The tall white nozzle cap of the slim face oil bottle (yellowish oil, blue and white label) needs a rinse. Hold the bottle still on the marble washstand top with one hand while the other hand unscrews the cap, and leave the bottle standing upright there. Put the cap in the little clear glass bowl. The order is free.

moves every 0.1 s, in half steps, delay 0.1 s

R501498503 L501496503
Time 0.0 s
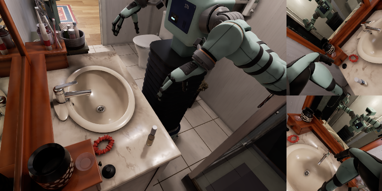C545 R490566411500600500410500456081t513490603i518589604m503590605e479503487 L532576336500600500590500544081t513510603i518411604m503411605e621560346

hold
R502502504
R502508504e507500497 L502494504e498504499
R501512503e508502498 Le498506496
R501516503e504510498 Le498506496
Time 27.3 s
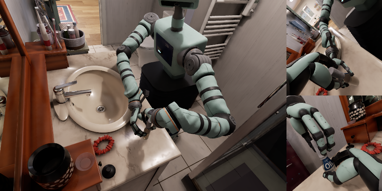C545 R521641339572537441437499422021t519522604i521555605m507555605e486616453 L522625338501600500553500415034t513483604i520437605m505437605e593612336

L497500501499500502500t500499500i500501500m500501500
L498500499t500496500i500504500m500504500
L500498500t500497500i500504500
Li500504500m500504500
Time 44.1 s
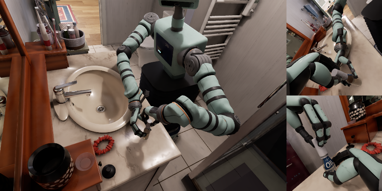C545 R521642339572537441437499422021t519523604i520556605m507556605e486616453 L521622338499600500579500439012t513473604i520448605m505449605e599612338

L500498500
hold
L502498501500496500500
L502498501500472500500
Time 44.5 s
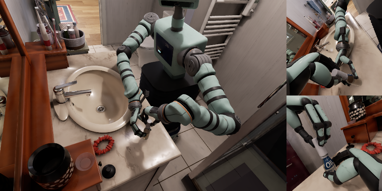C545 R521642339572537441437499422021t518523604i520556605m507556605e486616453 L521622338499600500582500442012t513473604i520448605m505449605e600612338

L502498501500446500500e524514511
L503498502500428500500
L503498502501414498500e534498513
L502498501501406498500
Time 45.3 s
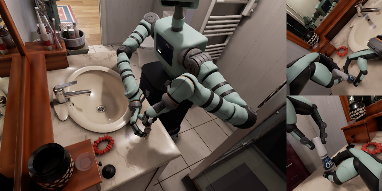C545 R521642339572537441437498422021t518523604i520556605m507556605e486616453 L522621338500600500577499564012t513473604i520448605m505449605e611596340

L502498501500400500500
R500510500 L500498500500400500500
L502496501500398500500
L503496499500398500500e385344565
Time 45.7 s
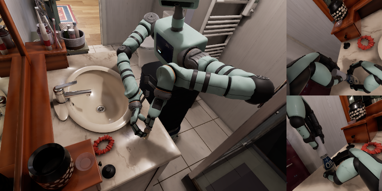C545 R521642339572537441437498422021t518522604i520556605m507556605e486616453 L522621339500600500511500599012t513473604i520448605m505449605e594557344

L500496500500406500500
L500496500499442502500
L500498500499480502500
L503498499
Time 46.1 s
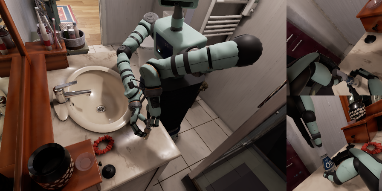C545 R521642339572537441437499422021t518523604i520556605m507556605e486616453 L522621339500600500466500594012t513473604i520448605m505449605e580542353

hold
Rt499533485i498483494m497483493
R499506502t499530488i498485495m497485494
Rt498527490i498487496m498486495
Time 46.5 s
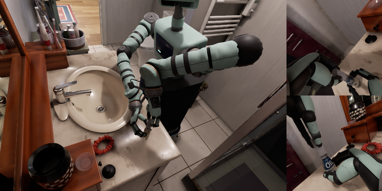C545 R521641339572537441437499422021t518522604i521556605m506556605e486616453 L522621339500600500466500594012t513473604i520448605m505450605e579542353

R499506502t498524491i498488496m499487495
Rt497523492i498489497m499488496
Rt497522492i498490497m499489496
Rt497521493
Rm500490496 Lt502486495i499508497m500506497
R499502502t497520494i499491498 Lt501495499i499503499m500502499
R501500503m499490497 Lt500501500i500499500m500499500
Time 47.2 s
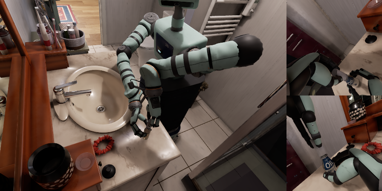C545 R521641339572537441437499422022t518521604i520556605m506556605e486616453 L522621338500600500466500594012t513473604i520448605m505449605e579542353

Lt500501500i500498500m500499500
Rm499491497 Lt500501500i500498500m500498500
R501500503t498520494 Lt500502500i500497500m500498500
Ri498491497 Lt500505500i500494500m500494500
Lt500511500i500491500m500490500
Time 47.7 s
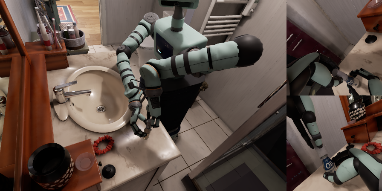C545 R521641339572537441437499422022t517522604i521556605m506556605e486616453 L522621338500600500466500594017t513476604i520446605m505447605e579542353

Lt500508500
L501496503
Lt500501500m501498500
hold
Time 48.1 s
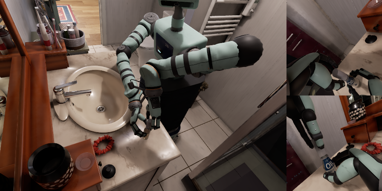C545 R521641339572537441437499422022t517521604i520556605m506556605e486616453 L522621338500600500466500594035t513485604i520437605m505437605e579542353

L502498501500506500500
L502498501501542498500e543540468
L502498501501578498500
L503498499500594500500
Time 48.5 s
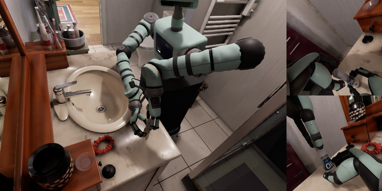C545 R521641339572537441437499422022t517521604i520556605m506556605e486616453 L522621338501600501488500599035t513485604i520437605m506437605e590551347

L502498501500598500500
L501500503500596500500e582692463
L498500503502596501500
L499498502500596500500
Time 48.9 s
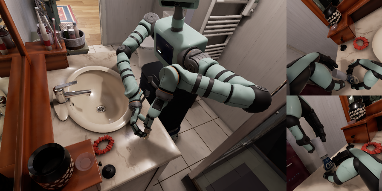C545 R521641339572537441437499422022t517521604i520556605m506556605e485616453 L522621338501600501558499582035t513485604i520437605m506437605e608590339

L502498501499598502500
L501498503502598501500
L501498503500596500500e479564506
L500498500500596500500
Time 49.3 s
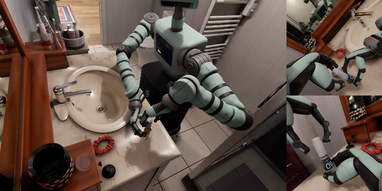C545 R521641339572537441437499422022t517521604i520556605m506556605e485616453 L522621338501600501598499520035t513485604i520437605m506437605e609611341

L499498502500598500500
L499498502499598502500e455500485
Rt499520494 L502496501499590502500
L502496501500554500500
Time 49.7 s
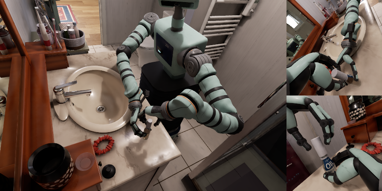C545 R521641339572537441437499422022t517521604i520556605m506556605e486616453 L521621338500600500590500456035t513485604i520437605m506437605e603613339

L501496503500518500500
hold
hold
L502498501t500497500i500503500m500503500
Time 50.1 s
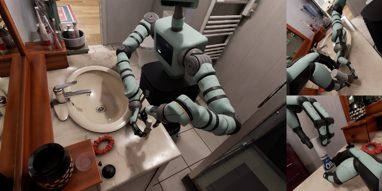C545 R521641339572537441437499422022t517521604i520556605m506556605e486616453 L521621338500600500576500435035t513485604i520437605m506437605e599610338

Lt500496500i500502500m500501500
Lt501489498i499505499m500504499
Lt500496500i500504500m500504500
Lt500497500i500505500m500504500
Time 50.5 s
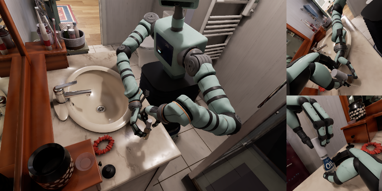C545 R521641339572537441437499422022t517521604i520556605m506556605e486616453 L521621338500600500576500435026t513478604i520440605m506440605e599611338

Lt500499501m500504501
Lt500497500i500505500m500504500
Lt500497500i500505500m500505500
Lt500496500i500505500m500505500
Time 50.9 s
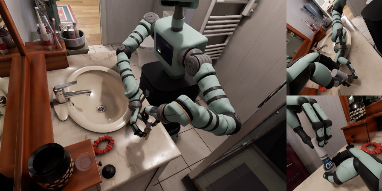C545 R521641339572537441437499422022t517521604i520556605m506556605e486616453 L522621338500600500576500436017t513476604i520446605m506446605e599611338

Li500505500m500505500
Lt500497499i500502499m500501499
Lt501489496i499505498m499504497
Rt500520494 Lt501482493i498507497m499507496
L502498501500496500500t502481493i498509497m499509496
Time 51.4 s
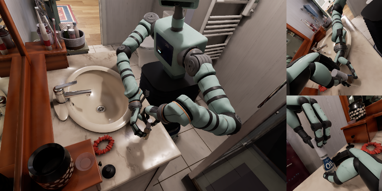C545 R521641339572537441437499422022t517521604i520556605m506556605e486616453 L521621338500600500576500436013t513474604i520449605m505448605e599611338

L502496501500476500500i498510497
L501496503500452500500e519516510
L502496504498426499500
L503496502498406499500t502483494e541504515
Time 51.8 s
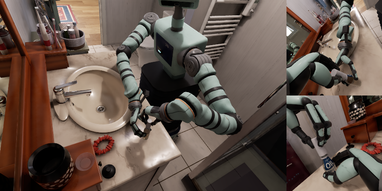C545 R521641339572537441437499422022t518522604i520556605m506556605e486616453 L521621338501600500591500458012t513473604i520449605m504448604e602612339

L502496504500400500500
L501496503500398500500e529462503
L501496503499396502500
L502496504499396502500e502400489
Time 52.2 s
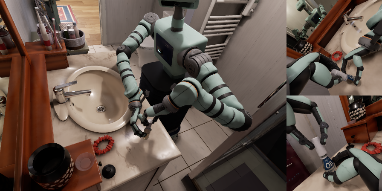C545 R521641339572537441437499422022t518522604i520556605m506556605e486616453 L522621338501600500594499534012t513473604i520449605m504448604e610608341

L501496506500396500500
L501496503500396500500
R501502503 L501496503500396500500
L501494503500404500500
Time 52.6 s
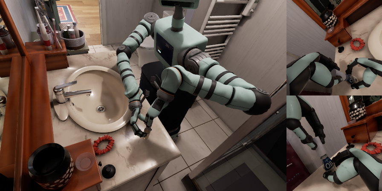C545 R521641339572537441437499422022t518521605i520556605m506556605e486616453 L522621339500600500532499595012t513473604i520449605m504448604e601568341

L502490501498440499500
L502486501
R502502501 L503478499t501486495i499508497m501507497
L503472499501500503500t501489497i499506498m501506498
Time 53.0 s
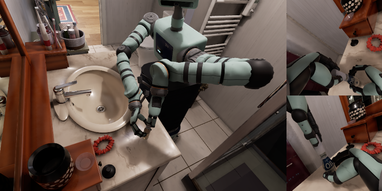C545 R521641339572537441437499422022t518521605i520556605m506556605e486616453 L522619339501600500507500600012t513473604i520449605m505448605e593555345

R501502503 L501466503
L501462503
L501464503t501488496
R501500503 L501470503
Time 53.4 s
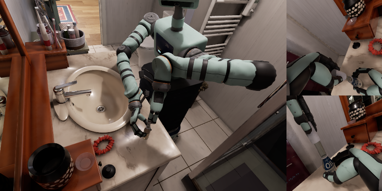C545 R521641339572537441437499422022t518522605i520556605m506556605e486616453 L522612339500600500506500600013t513473604i520449605m506448605e595556345

L502480501
hold
hold
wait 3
L502496504
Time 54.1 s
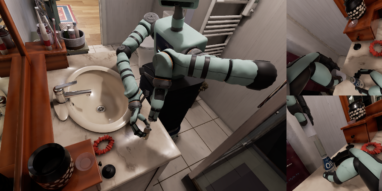C545 R521641339572537441437499422022t518522605i520556605m506556605e486616453 L522609339500600500506500600012t513473604i520449605m506448605e596556345

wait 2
Rt498515496i499494499m499493498 L492494494498502499500
Rt499505499i500498500m500498500 L481490485497502501500
Rt500499500i500501500m500501500 L474490481496504502500
Rt500499500m500501500 L469490477496506502500
